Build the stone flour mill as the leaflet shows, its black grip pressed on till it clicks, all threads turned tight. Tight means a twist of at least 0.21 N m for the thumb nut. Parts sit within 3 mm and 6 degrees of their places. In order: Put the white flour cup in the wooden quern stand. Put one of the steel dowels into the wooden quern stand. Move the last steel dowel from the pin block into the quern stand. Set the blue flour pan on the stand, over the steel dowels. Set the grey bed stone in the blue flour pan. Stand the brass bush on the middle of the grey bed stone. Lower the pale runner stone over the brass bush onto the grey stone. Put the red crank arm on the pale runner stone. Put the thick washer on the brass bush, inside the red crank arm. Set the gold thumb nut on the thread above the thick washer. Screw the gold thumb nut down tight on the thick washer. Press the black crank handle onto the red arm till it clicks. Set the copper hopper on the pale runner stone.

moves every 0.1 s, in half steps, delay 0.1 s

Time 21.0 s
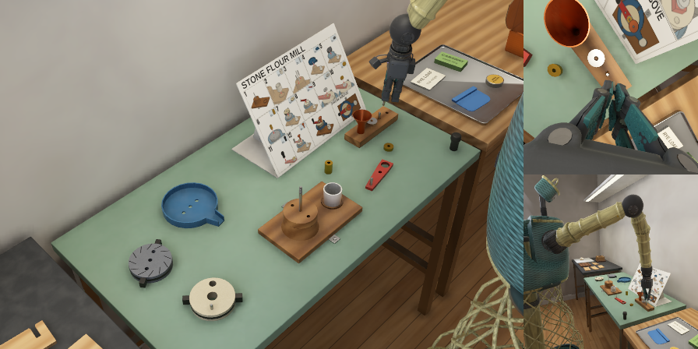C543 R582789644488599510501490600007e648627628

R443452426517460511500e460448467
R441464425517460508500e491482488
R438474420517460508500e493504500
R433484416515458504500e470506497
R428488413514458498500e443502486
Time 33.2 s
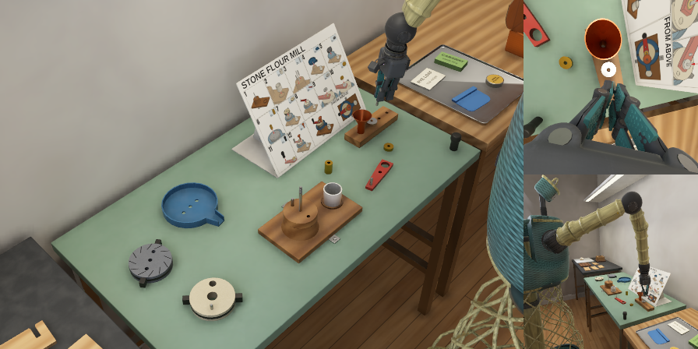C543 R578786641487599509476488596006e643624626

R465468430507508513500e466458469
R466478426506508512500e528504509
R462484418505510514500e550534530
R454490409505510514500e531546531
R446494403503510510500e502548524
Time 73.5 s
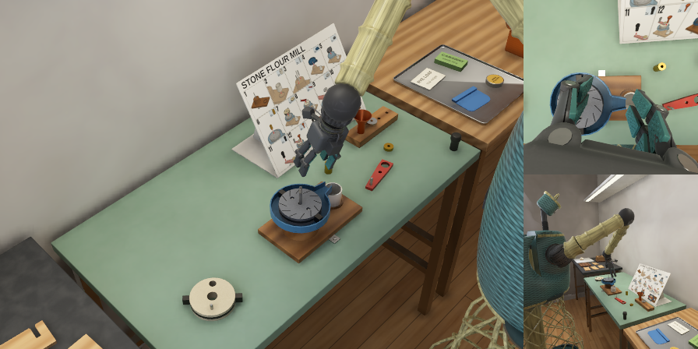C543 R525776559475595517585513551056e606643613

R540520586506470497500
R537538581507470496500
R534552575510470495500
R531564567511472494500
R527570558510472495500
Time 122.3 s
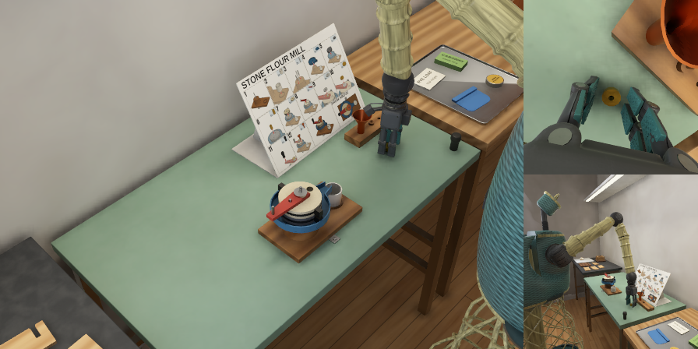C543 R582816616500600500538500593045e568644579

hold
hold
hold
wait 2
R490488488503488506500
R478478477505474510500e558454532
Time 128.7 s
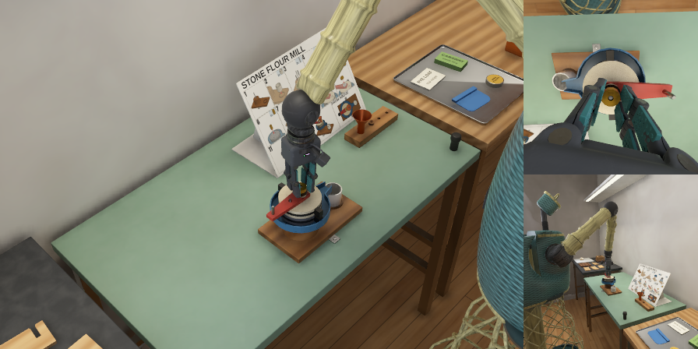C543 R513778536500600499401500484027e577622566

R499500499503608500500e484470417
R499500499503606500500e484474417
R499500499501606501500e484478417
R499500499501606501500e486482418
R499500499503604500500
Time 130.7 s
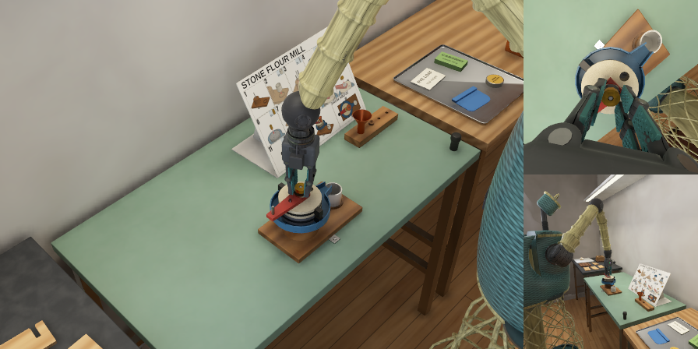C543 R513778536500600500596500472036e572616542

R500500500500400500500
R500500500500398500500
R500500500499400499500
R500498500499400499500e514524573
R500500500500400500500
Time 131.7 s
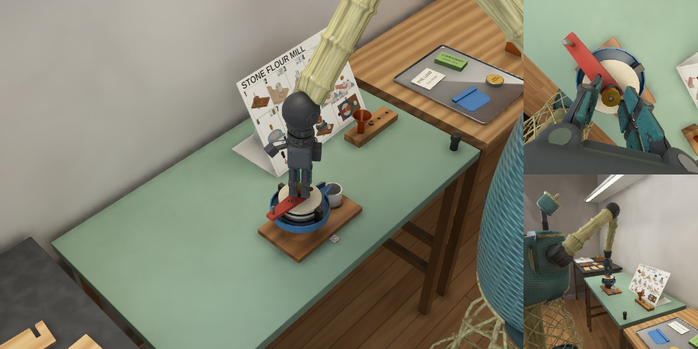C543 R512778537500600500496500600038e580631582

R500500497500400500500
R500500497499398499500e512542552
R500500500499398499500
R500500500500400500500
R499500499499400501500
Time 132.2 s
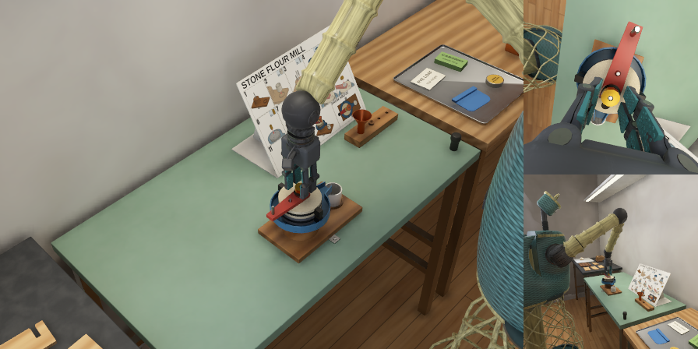C543 R513778537500600500416500554038e583643596

R499498499499400499500e508538535
R501500499499400499500
R501500499500398500500
R501500499500398500500e506528522
R500500500500400500500
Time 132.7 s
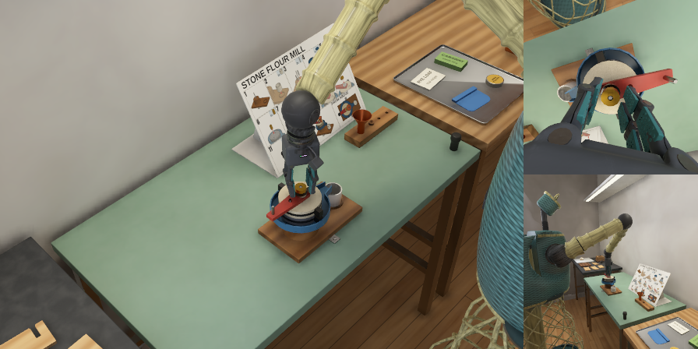C543 R513778536500600500407500462038e585652604

R499500499499400499500
R500500500499400499500
R500500500500400500500
R501500499500438500485
R500500497500518500500
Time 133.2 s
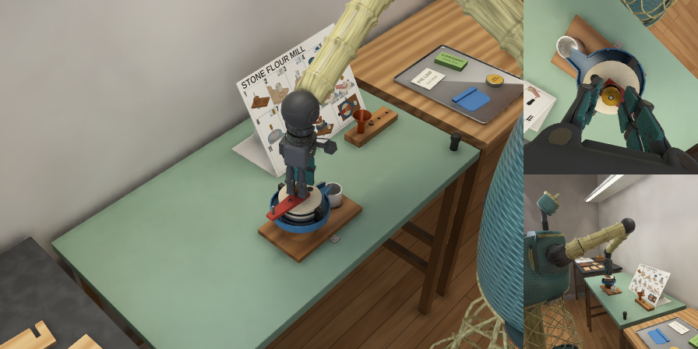C543 R513778536500600500475500403037e587659609

R499500499500580500500
R499500499501600501500e495468479
R499500499501604501500
R499500499500604500495
R499500499500602500500
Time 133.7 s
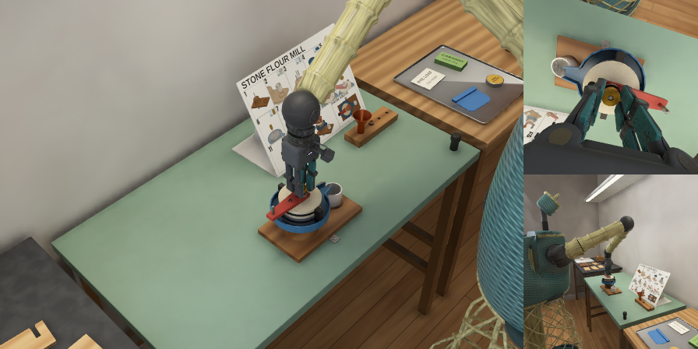C543 R513778536500600499410500457027e586653604

R499500499501602501500e490462469
R499500499501602501500
R499500499500602500500
R499500499500604500500e490458461
R499500499503604500500
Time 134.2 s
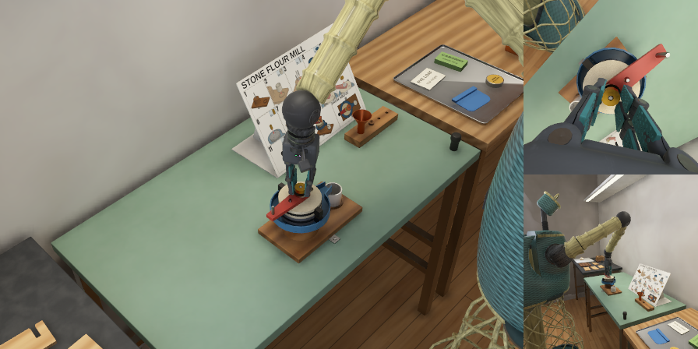C543 R513778536500600499413500550027e583643596

R499500499503602500500
R499500499501602501500
R499500499501602501500e487456444
R499500499503602500500
R499500499503604500500e485454431
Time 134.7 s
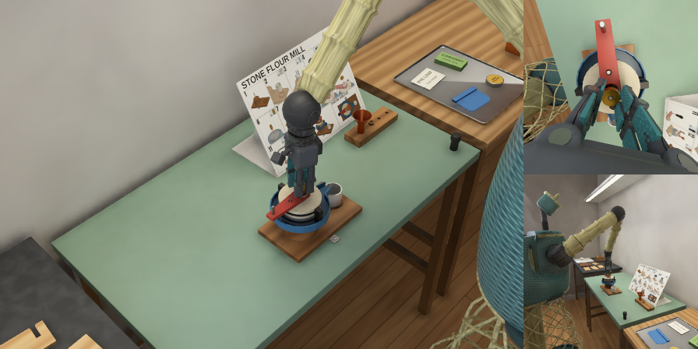C543 R513778536500600500492500600027e580632583

R500500500501604501500
R500500500501602501500e482458423
R500500500503602500500
R500500500501602499500e482466417
R500500500501602499500
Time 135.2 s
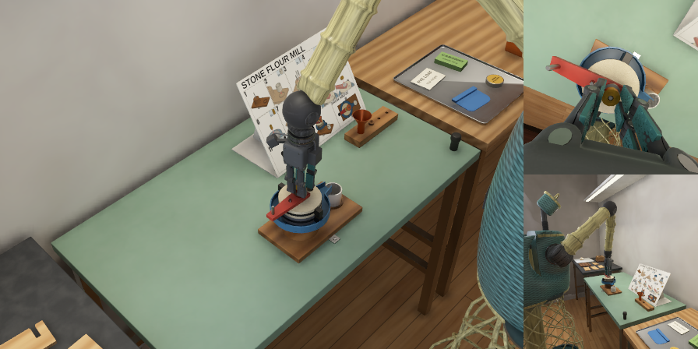C543 R513778536500600499578501562027e576621563

R500500500503602500500
R500500500504602498500
R500500500503582497500
R500500500501542499500
hold
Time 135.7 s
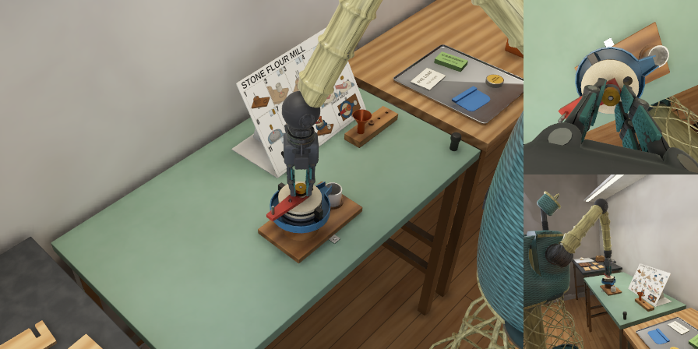C543 R513778536500600500600500492027e573617548

hold
R500500500500456500511
R499500501500414500500e509514555
R500500503500398500500
R501500501500396500500
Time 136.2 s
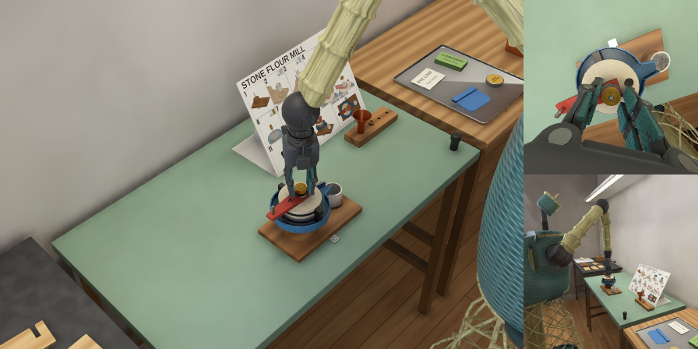C543 R512778537500600500595500531038e575619557

R501500499500398500500
R499500499500398500500e514534573
R500500500499398499500
R500500500499400499500e515540572
R500500500500398500500
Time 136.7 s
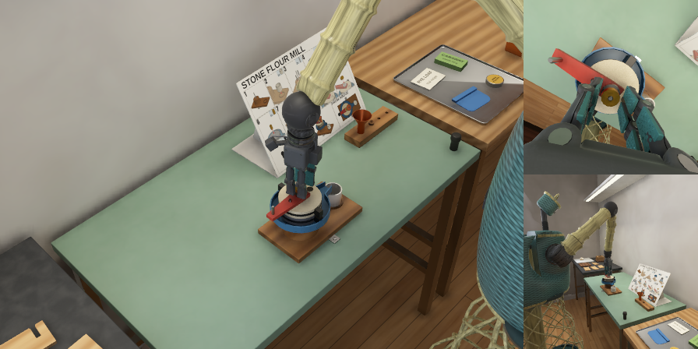C543 R513778537500600500518500598038e579629578

R499500499499398501500
R500500497499398499500e515544560
R500500500499398499500
R500500500500398500500e512540549
R500502500500398500500
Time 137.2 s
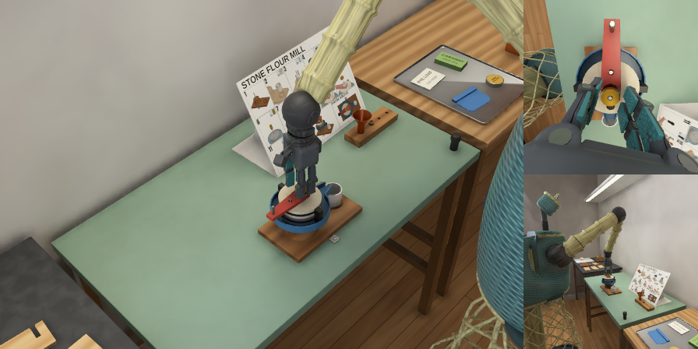C543 R512778537500600500436500577038e583640593

R501500499499398499500e510538539
R500500500499398499500
R499500499499398501500
R499500499499398501500
R501500499499398499500
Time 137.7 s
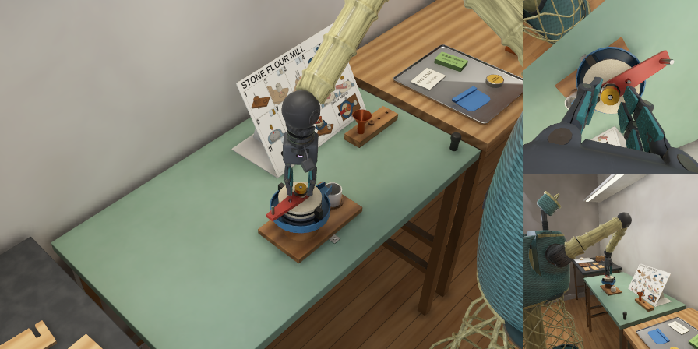C543 R512778537499600499400499491038e585651603

R501500499499398499500e505526518
R500500500500398500500
R499500499500398500500
R500500497500396500500
R500500500500412500485
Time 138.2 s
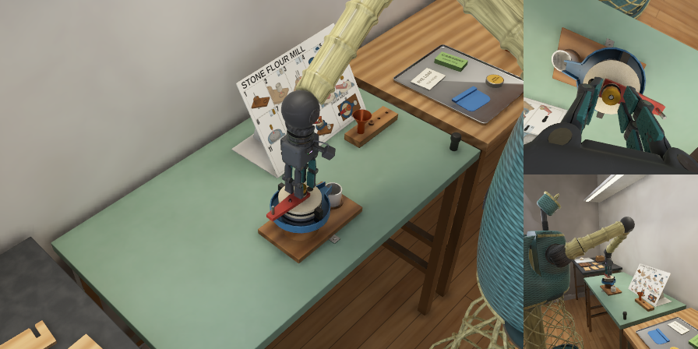C543 R512778536500600499452500412038e587659609

R500500500500484500500
R501500499500562500500
R500500500501598501500
R500500500500604500500
R500500500500604500495
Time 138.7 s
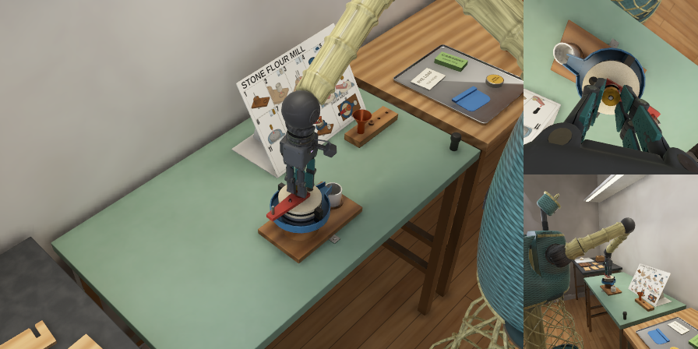C543 R513778537500600499425499434027e586656607

R499500499500602500500
R499500499503602500500e489460468
R499500499503602500500
R499502499503604500500
R497502500500602500500
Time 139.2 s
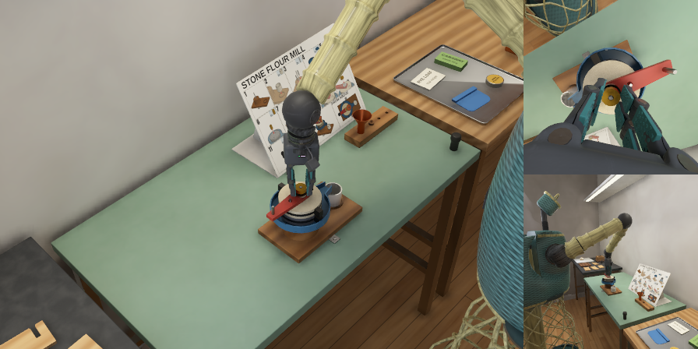C543 R513778536500600500401500515027e584646599

R499502501500602500500e490462464
R499502501501604501500
R497502500503604500500
R497502500503602500500
R497502500501602501500e485454440
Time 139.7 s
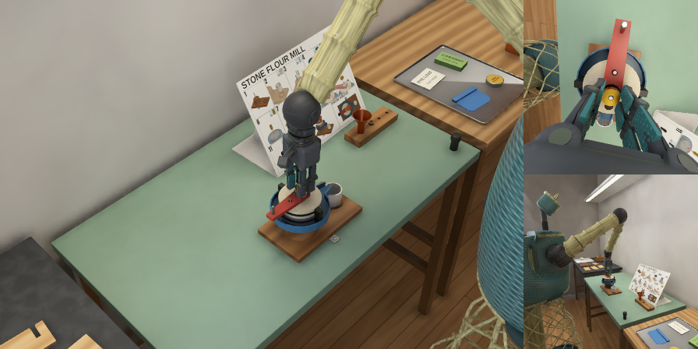C543 R513778536500600499457500590027e581636589

R499502501501604501500
R499502501503602500500
R499502501503602500500e480456424
R499502501503602500500
R499502501504602498500
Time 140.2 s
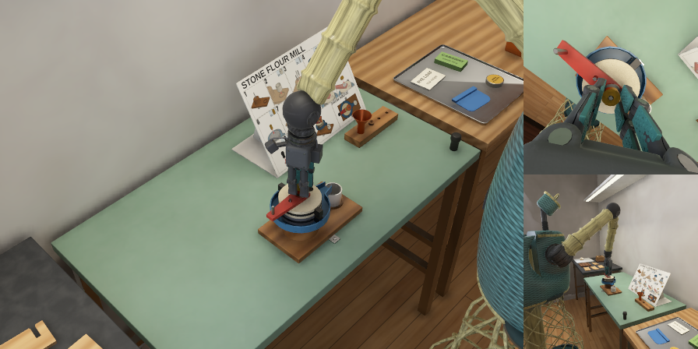C543 R513778536499600499558501581027e578625571

R499502501504604498500e481466414
R499502501503604500500
R499502501503602500500e481474414
R500502503503588500511
R500500503503516500500
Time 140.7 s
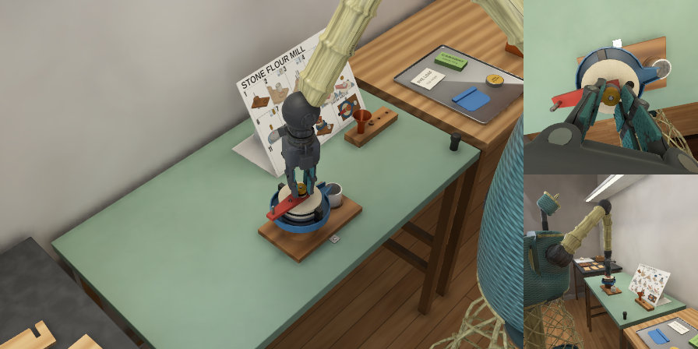C543 R513778536500600500600500509028e574618552

R500500500501438499500
R501500501500404500500e511520565
R500500503500398500500
R500500497500396500500e514530573
R498500496499398499500
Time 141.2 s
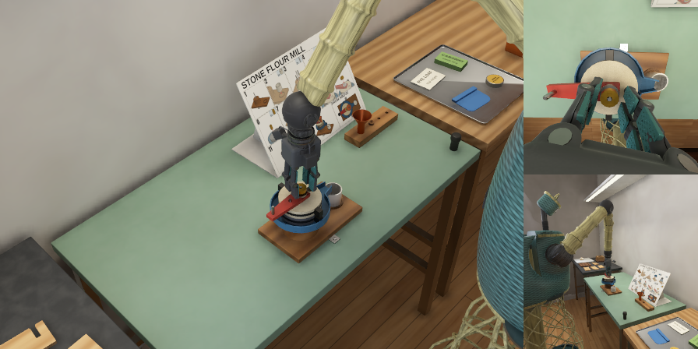C543 R512778537500600501569500572038e576623568

R500500500499398499500e515538572
R500500503499398501500
R501500499499398501500
R500500497499400499500e513544562
R499500499499400499500
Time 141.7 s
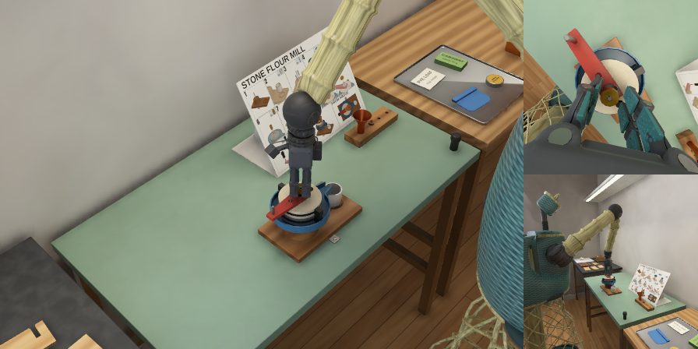C543 R513778537499600500489500599038e581634586

R499502499500398500500
R500502500500396500500
R501500499499398499500e511538541
R500500497499398499500
R499500499499398501500
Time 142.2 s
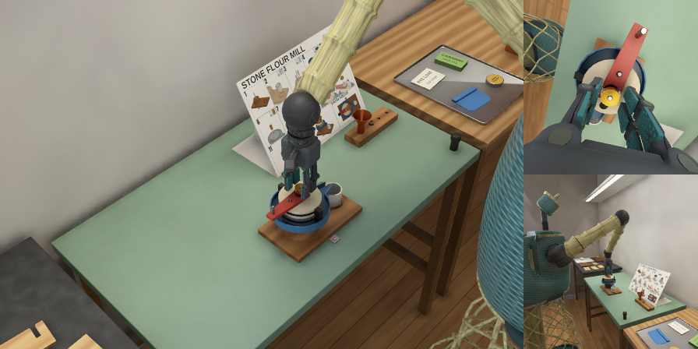C543 R513778537500600500412500547038e584646599

R500500500499398501500
R501500499499398499500
R500500500500398500500e505528521
R500500500500398500500
R500498497500398500500
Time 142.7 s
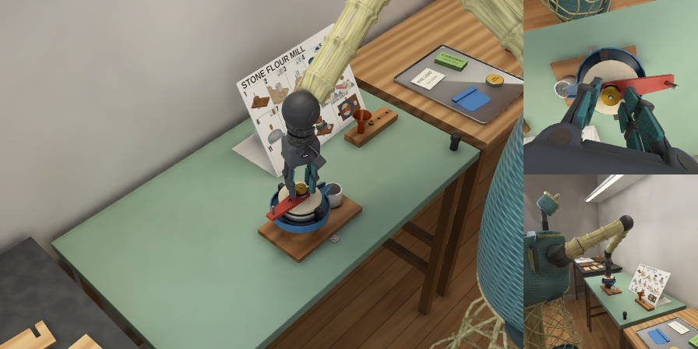C543 R512778537500600499416499445038e586655606

R501500499500398500500
R500500500499398499500
R500500500500404500500
R499500499500440500500
hold
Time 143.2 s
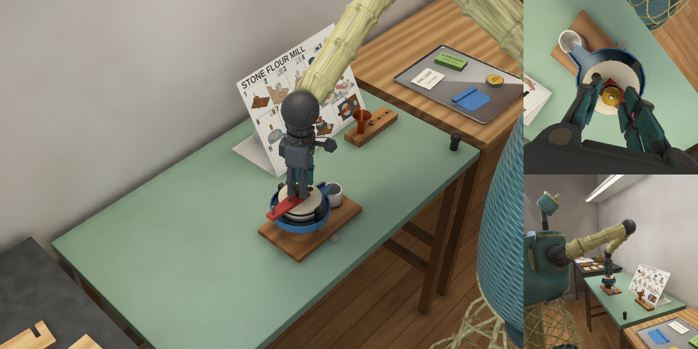C543 R513778537500600500483500402038e587662610

R500500497500498500500
hold
R500500500
hold
R500500500500524500484
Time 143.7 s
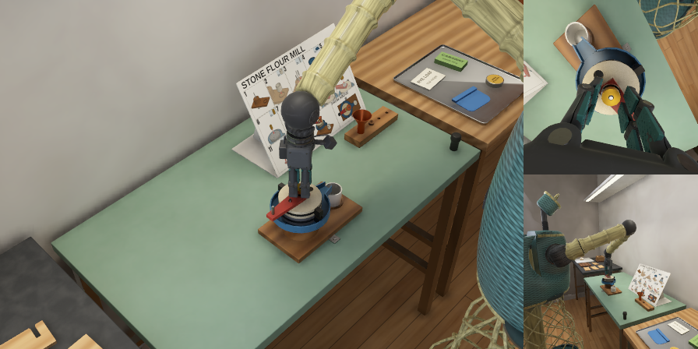C543 R512778537500600500486500401038e587662610

R501500499500564500500
R501500499500592500500
R500500500501602499500
R500500500501602499500e492466476
R500500500501602501500
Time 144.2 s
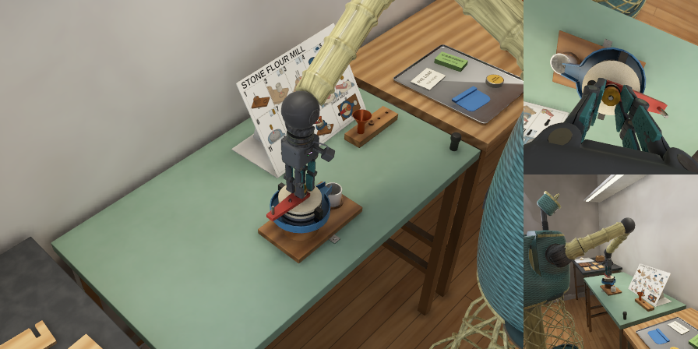C543 R513778537500600499419500441027e586656607

R500500500503602500500
R500500500501604499500
R499500499500604500500
R499500499501602501500
R499500499503602500500
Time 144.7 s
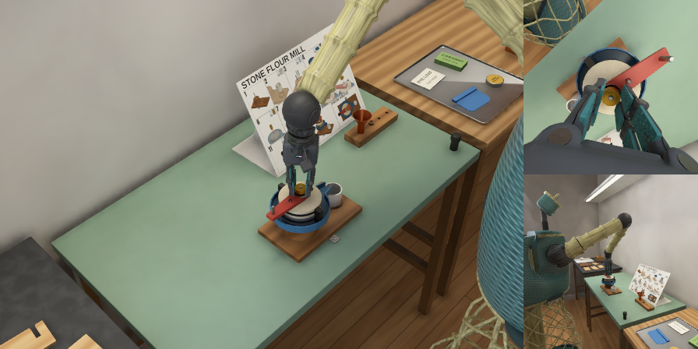C543 R513778537500600499410500543027e584647600

R499500499501602499500e489458459
R497500500500604500500
R497500500501604501500
R497500500501602501500
R499500501503602500500e485454440
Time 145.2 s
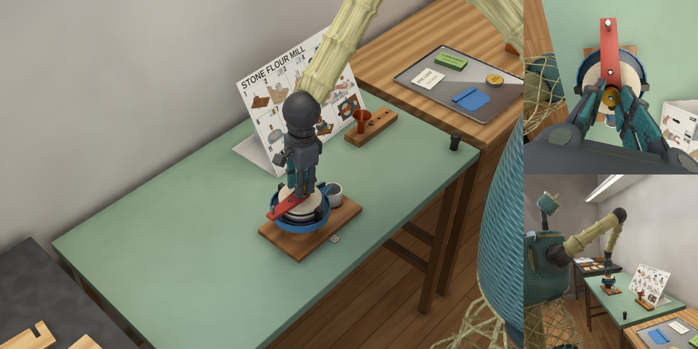C543 R513779536500600499475501597027e581636589

R499500501503602500500
R499500501503602500500
R499500501503602500500e482454423
R499500501503602500500
R499500501504602498500
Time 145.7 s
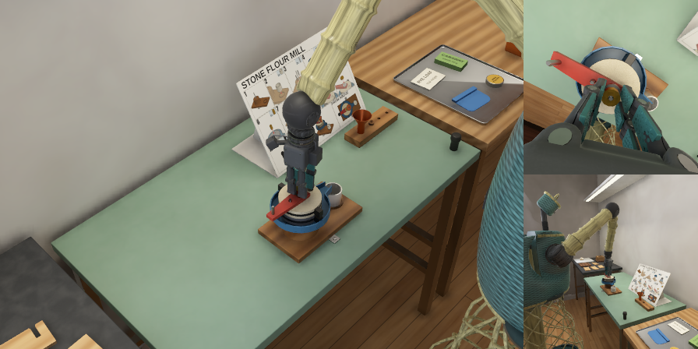C543 R513779536500600499566501575027e577625571

R499500501504602498500
R499500501503604500500
R500500503503604500500e483472413
R500500503503556500511
R500500503503472500500
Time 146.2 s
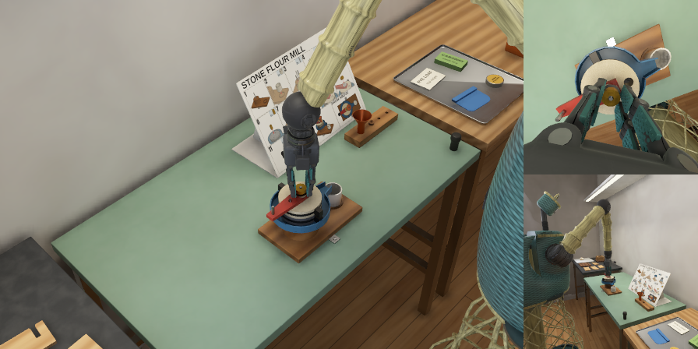C543 R513779536500600500600500501033e574619554

R499500501501416499500
R501500501501398499500
R501500499500396500500e514528570
R500498497500398500500
R499500499500400500500
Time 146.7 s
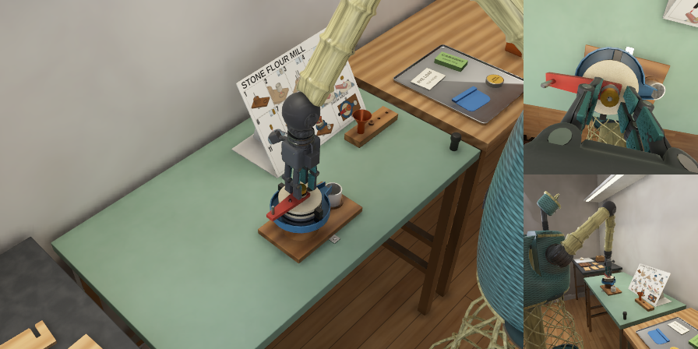C543 R512778536500600501554499584038e577625571

R500502500497398500500e515540572
R500502500497398500500
R500500500500398500500
R500498497500398500500
R500500497499398499500e513542550
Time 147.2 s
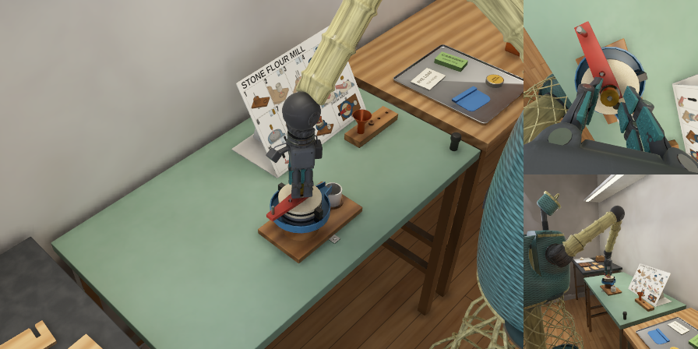C543 R512778536499600500461500592038e581637589

R500502500499398499500
R500500500499398501500
R500500500499398501500
R500500500500398500500
R500500500500398500500e507532525
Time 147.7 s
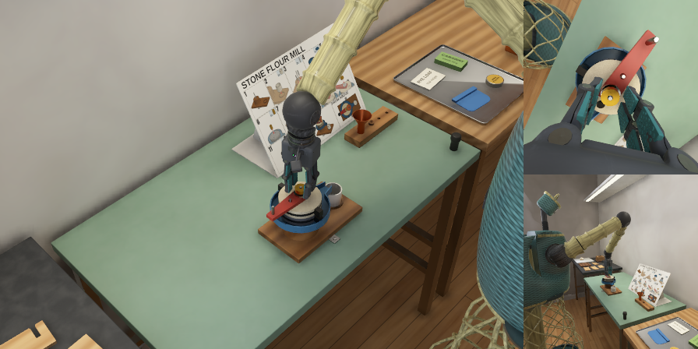C543 R513779537499600500404499529038e585648601

R500500497499398499500
R500498497500398500500
R500500500500396500500
R500500500500398500500
R500500500499398499500
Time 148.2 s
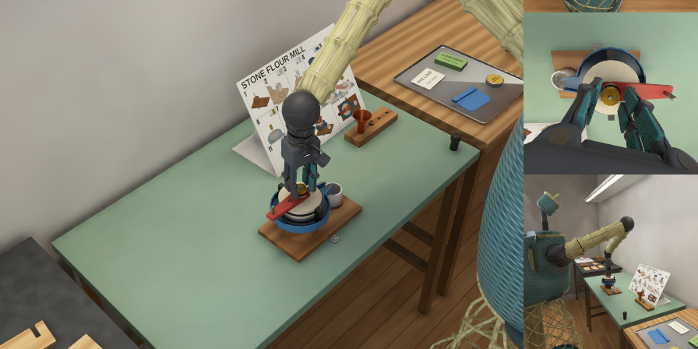C543 R513778537500600499429500430038e586657607

R500500497499398499500
R500500500500398500500
R500500500500444500485
R500500497500526500500
R500500497501584501500e494474483
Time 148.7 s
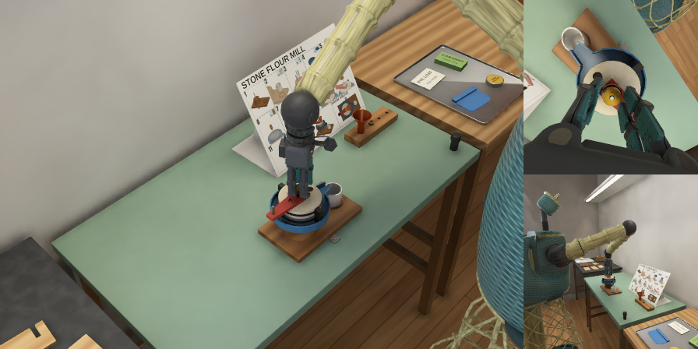C543 R512779537501600499464499407028e587661610

R500500500503602500500
R500500500500604500500
R500500500500602500495
R500500500500602500500
R500500500503602500500e491464472
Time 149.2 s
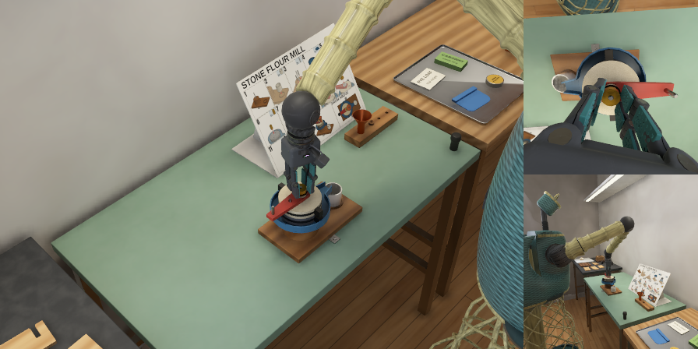C543 R513779537500600499403500476027e586654605

R499500499503604500500
R499500499501602499500
R499500499500602500500e490462466
R499500499500604500500
R499500499501602501500
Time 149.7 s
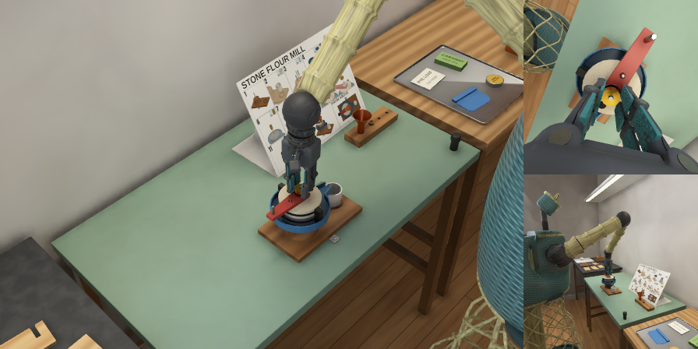C543 R513779537500600499433500574027e583644597

R497500500503602500500
R497500500503602500500e487456447
R497500500501604501500
R497500500501604501500e485454437
R499500501503602500500
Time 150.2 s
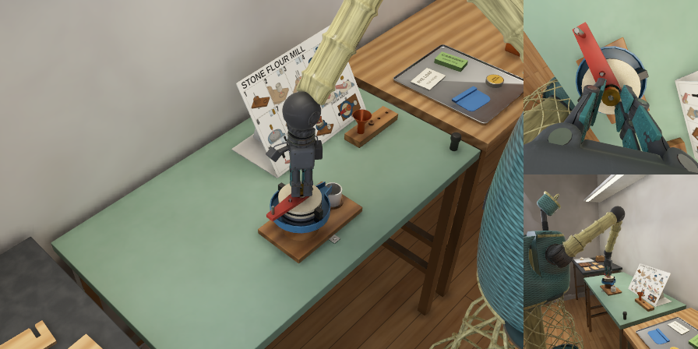C543 R513779536500600499514501599027e580633584

R499500501503602500500
R499500501503602500500e480456421
R499500501503602500500
R499500501504604498500
R499500501504602498500
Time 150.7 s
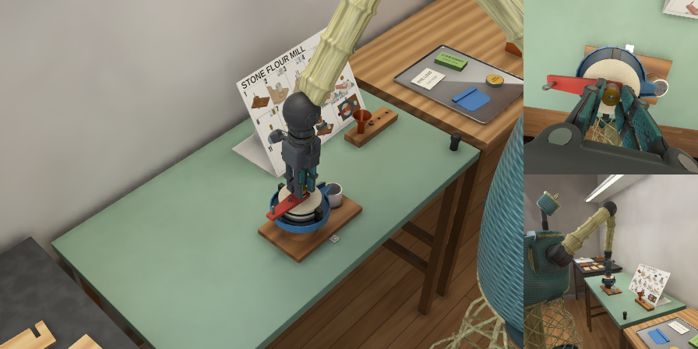C543 R513779536500600499590500544027e576623565

R499500501504602498500
R500500503503580500500
R500500503503538500500
hold
hold
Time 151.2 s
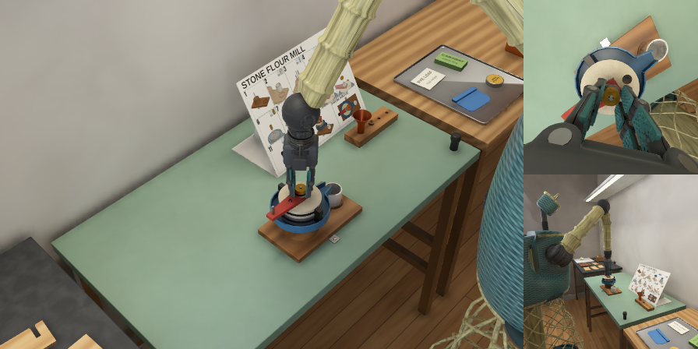C543 R513779536500600500599500490027e574619554

R500500500500500500500
hold
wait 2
R500500500500500500500
hold
hold
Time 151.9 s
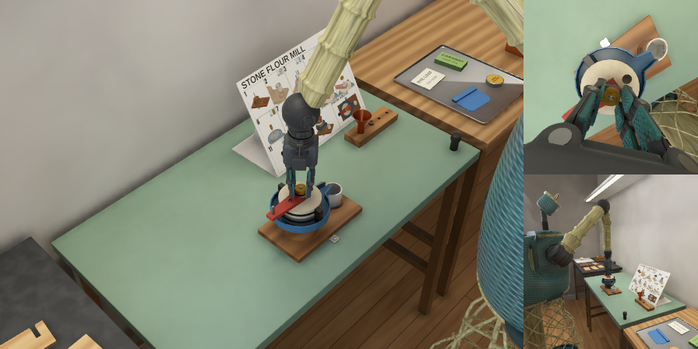C543 R513779536500600500599500488027e573619554

hold
R500500500500490500511
R500500503501452499500
R500500503501416499500
R500502503500400500500
R500500500499398501500e515530574
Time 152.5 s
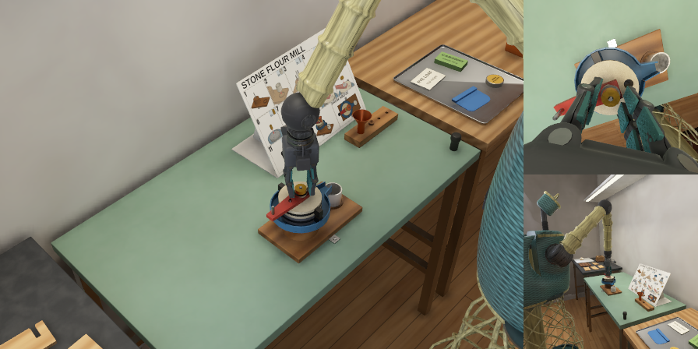C543 R512779537500600501591499540038e575622565

R501500499497398500500
R500500497499398499500e515538572
R500502500500398500500
R499500499500398500500
R500500500500398500500e515542560
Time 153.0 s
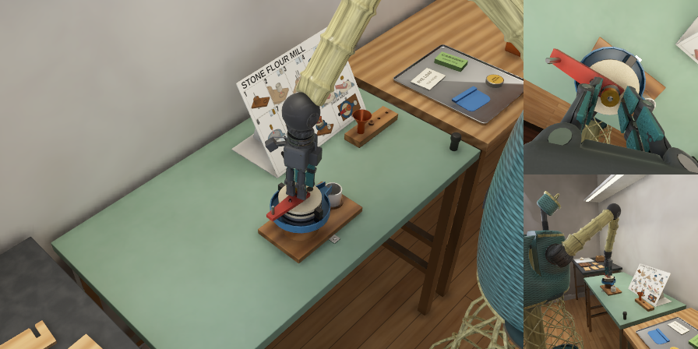C543 R513779537500600501527499596038e580633584

R500500500497398500500
R500500500497398500500e515542552
R500500500500398500500
R500500497500398500500
R500500497499398499500
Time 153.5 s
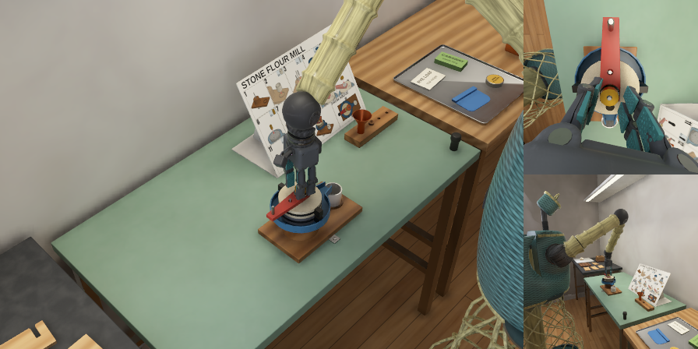C543 R513779537499600500436500577038e583644597

R500500500499398499500
R500500500500396500500
R501500499500398500500e506528522
R500500497500398500500
R499500499499398499500
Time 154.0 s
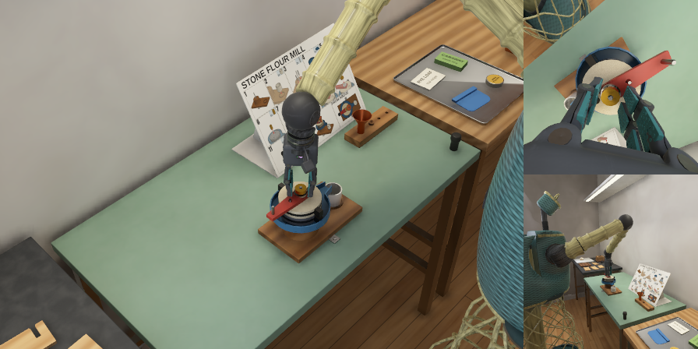C543 R513779537500600500402500481038e585654605

R499500501499398499500
R501500501500398500500
R501500499499398501500
R500500497500398500500
R499500499500410500477
